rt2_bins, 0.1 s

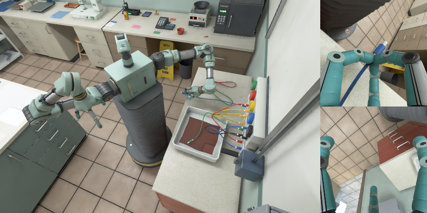R 217 -344 441, 0 0 -100, 57 82 0, 142, tips 0 -82 147, 71 41 147, -71 41 147. L 208 345 63, -71 -29 -64, -59 -24 77, 1, tips 0 7 132, 9 -4 133, -8 -4 133. Base. Camera 852 -349 1132, -51 33 -79, 63 77 -8

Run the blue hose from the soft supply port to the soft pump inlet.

0 128 128 128 128 128 128 0 128 128 128 128 128 128 128 128 128 131 127 131 126 125 123 255 128 128 128 128 128 128 128 128 128 128 128 128
